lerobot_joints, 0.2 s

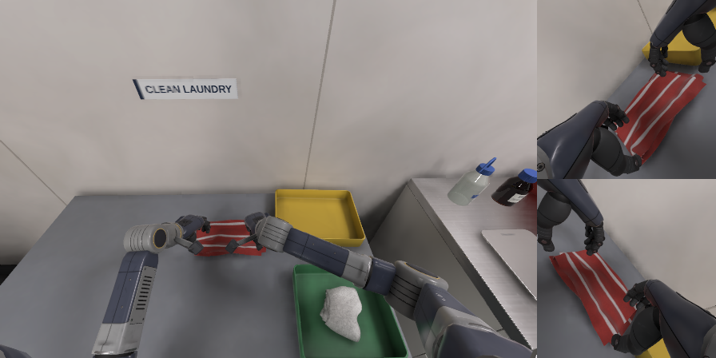R joints 18 44 -84 86 14 -62 49, 498 46 66, 6 2 -100, 92 39 6, 59, tips 15 9 124, 21 84 125, 4 84 125, -13 85 122, -28 87 109. L joints 69 14 -65 100 26 -67 -19, 490 224 66, 6 -2 -100, -95 30 -6, 60, tips 15 -10 124, 21 -84 125, 4 -85 125, -13 -84 122, -27 -87 109. Torso joints 641. Base. Head 0 44. Camera 116 1 707, 72 0 -70, 0 -100 0
{"right_j1.pos": 18.2, "right_j2.pos": 43.8, "right_j3.pos": -83.7, "right_j4.pos": 86.2, "right_j5.pos": 14.1, "right_j6.pos": -62.4, "right_j7.pos": 48.7, "right_grip.pos": 62, "right_thumb_x.pos": 14.7, "right_thumb_y.pos": 9.3, "right_thumb_z.pos": 124.2, "right_index_x.pos": 21.4, "right_index_y.pos": 83.7, "right_index_z.pos": 125.2, "right_middle_x.pos": 3.7, "right_middle_y.pos": 83.8, "right_middle_z.pos": 125.3, "right_ring_x.pos": -12.8, "right_ring_y.pos": 84.7, "right_ring_z.pos": 121.8, "right_little_x.pos": -27.7, "right_little_y.pos": 87.1, "right_little_z.pos": 109.4, "left_j1.pos": 68.5, "left_j2.pos": 14.3, "left_j3.pos": -65.0, "left_j4.pos": 99.6, "left_j5.pos": 26.2, "left_j6.pos": -66.6, "left_j7.pos": -18.8, "left_grip.pos": 62, "left_thumb_x.pos": 14.8, "left_thumb_y.pos": -9.6, "left_thumb_z.pos": 124.3, "left_index_x.pos": 20.8, "left_index_y.pos": -83.5, "left_index_z.pos": 124.9, "left_middle_x.pos": 4.0, "left_middle_y.pos": -84.6, "left_middle_z.pos": 124.9, "left_ring_x.pos": -12.7, "left_ring_y.pos": -84.4, "left_ring_z.pos": 121.8, "left_little_x.pos": -27.1, "left_little_y.pos": -86.7, "left_little_z.pos": 109.2, "t1.pos": 641.3, "forward.pos": 0.0, "left.pos": 0.0, "turn_left.pos": 0.0, "pan.pos": -0.1, "tilt.pos": 43.9}

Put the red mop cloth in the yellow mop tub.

{"right_j1.pos": 18.2, "right_j2.pos": 42.4, "right_j3.pos": -84.5, "right_j4.pos": 85.9, "right_j5.pos": 11.4, "right_j6.pos": -61.4, "right_j7.pos": 49.8, "right_grip.pos": 62, "right_thumb_x.pos": 14.7, "right_thumb_y.pos": 9.1, "right_thumb_z.pos": 124.2, "right_index_x.pos": 21.3, "right_index_y.pos": 83.7, "right_index_z.pos": 125.2, "right_middle_x.pos": 3.8, "right_middle_y.pos": 83.8, "right_middle_z.pos": 125.3, "right_ring_x.pos": -12.7, "right_ring_y.pos": 84.9, "right_ring_z.pos": 121.8, "right_little_x.pos": -27.5, "right_little_y.pos": 86.2, "right_little_z.pos": 109.4, "left_j1.pos": 70.5, "left_j2.pos": 11.6, "left_j3.pos": -65.4, "left_j4.pos": 99.3, "left_j5.pos": 25.5, "left_j6.pos": -64.9, "left_j7.pos": -21.8, "left_grip.pos": 62, "left_thumb_x.pos": 14.9, "left_thumb_y.pos": -9.8, "left_thumb_z.pos": 124.3, "left_index_x.pos": 20.7, "left_index_y.pos": -83.8, "left_index_z.pos": 124.9, "left_middle_x.pos": 4.0, "left_middle_y.pos": -84.8, "left_middle_z.pos": 124.9, "left_ring_x.pos": -12.7, "left_ring_y.pos": -84.4, "left_ring_z.pos": 121.8, "left_little_x.pos": -27.0, "left_little_y.pos": -86.8, "left_little_z.pos": 109.2, "t1.pos": 641.3, "forward.pos": 0.0, "left.pos": 0.0, "turn_left.pos": 0.0, "pan.pos": -0.1, "tilt.pos": 43.9}
